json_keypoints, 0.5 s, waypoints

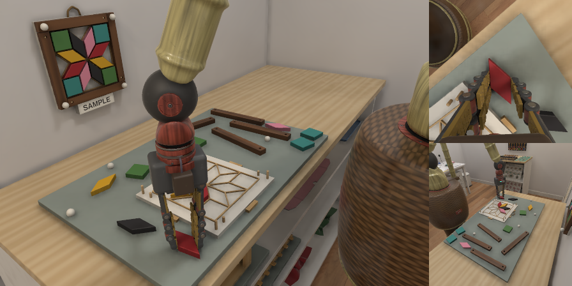R 371 369 43, 0 0 -100, 53 85 0, 33. Base. Camera 17 668 477, 59 -66 -46, -76 -65 -4
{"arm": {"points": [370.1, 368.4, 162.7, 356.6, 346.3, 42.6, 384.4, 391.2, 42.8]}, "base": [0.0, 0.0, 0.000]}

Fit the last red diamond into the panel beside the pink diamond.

{"arm": {"points": [370.5, 368.1, 181.3, 365.4, 359.8, 61.3, 376.1, 376.7, 61.3]}, "base": [-0.1, -0.1, 0.000]}
